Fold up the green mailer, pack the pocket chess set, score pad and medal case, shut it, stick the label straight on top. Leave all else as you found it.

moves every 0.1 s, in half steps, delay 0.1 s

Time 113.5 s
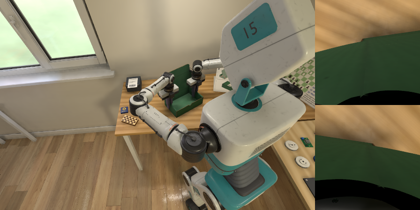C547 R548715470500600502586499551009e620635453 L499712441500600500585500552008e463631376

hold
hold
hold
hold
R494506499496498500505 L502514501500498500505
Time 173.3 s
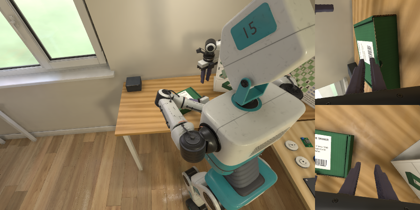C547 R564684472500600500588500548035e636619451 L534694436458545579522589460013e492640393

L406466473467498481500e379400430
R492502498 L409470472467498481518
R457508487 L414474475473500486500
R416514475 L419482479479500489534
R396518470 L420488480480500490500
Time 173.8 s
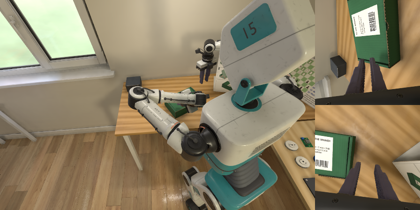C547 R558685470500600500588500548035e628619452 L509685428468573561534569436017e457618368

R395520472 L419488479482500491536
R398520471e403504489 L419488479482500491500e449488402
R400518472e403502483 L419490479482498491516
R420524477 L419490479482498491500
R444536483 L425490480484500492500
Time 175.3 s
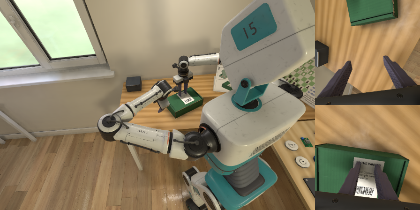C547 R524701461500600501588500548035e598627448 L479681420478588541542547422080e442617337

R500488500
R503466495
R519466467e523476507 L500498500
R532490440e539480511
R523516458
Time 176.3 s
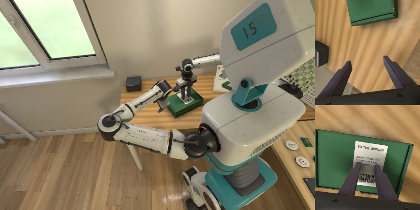C547 R529701452500600501588500548035e604626450 L479681420478588541542547422080e442617337

R500488500
R503464495
R517466466
R532490442
R524516456
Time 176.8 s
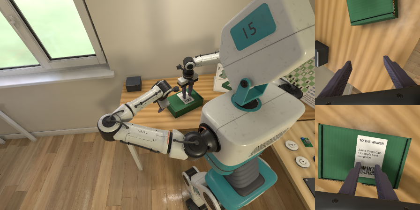C547 R531696447500600500588500548035e605623450 L478681420478588541542547422080e442617337

R508530484e504508502
R501534498e496510500
R499526502
R500514500
R500514500
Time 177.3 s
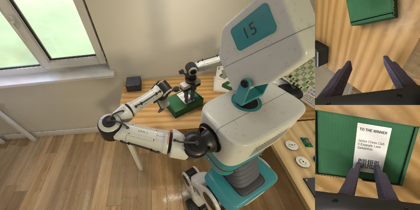C547 R534701444500600501588500548035e608625451 L479681420478588541542547422080e442617337

hold
hold
R502468501
R507428504498500499507
R526422515
R550446525500500500517
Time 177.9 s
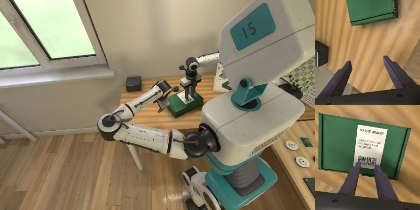C547 R535692444500600500588500548035e609622451 L478681420478588541542547422080e442617337

R565464535e564480506
R570472540498500499526e572484503
R574476540e572492500
R574476540501500498532e569494497
R574476540e571494493
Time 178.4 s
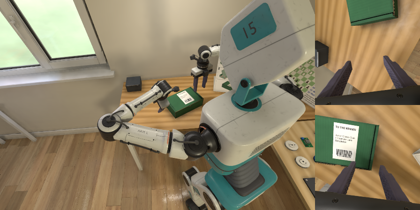C547 R555682456500600500588500548070e631617451 L478681420478588541542547422080e442617337

R574476540500500500510e565494490
R574476540
R569480537
R543488522
R514496507
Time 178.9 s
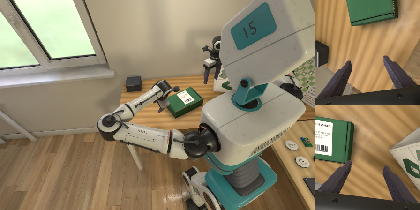C547 R573676465499600500588501548080e645616449 L479681420478588541542547422080e442617337

hold
hold
hold
hold
hold
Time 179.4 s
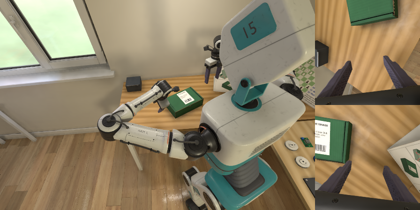C547 R573676465500600500588500548080e646616449 L478681420478588541542547422080e442617337

hold
hold
hold
hold
hold
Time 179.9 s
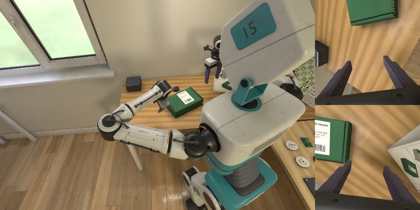C547 R573676465500600500588500548080e646616449 L478681420478588541542547422080e442617337

done
